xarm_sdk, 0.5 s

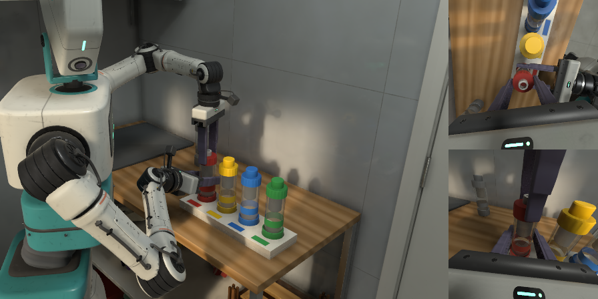R 425 209 946, 73 61 -31, 64 -77 0, 50. L 416 203 1023, 0 0 -100, -61 -80 0, 56. Camera 187 -981 1547, 21 90 -38, 98 -22 4
right.set_servo_cartesian([425.2, 209.4, 946.0, 179.7, -72.2, 40.1])
right.set_gripper_position(335)
left.set_servo_cartesian([416.3, 202.6, 1022.9, -179.9, 0.2, -37.3])
left.set_gripper_position(370)

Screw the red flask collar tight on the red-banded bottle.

right.set_servo_cartesian([425.5, 208.9, 946.0, 180.3, -72.1, 39.5])
right.set_gripper_position(255)
left.set_servo_cartesian([415.4, 202.7, 1022.6, -179.9, 0.4, -95.3])
left.set_gripper_position(290)
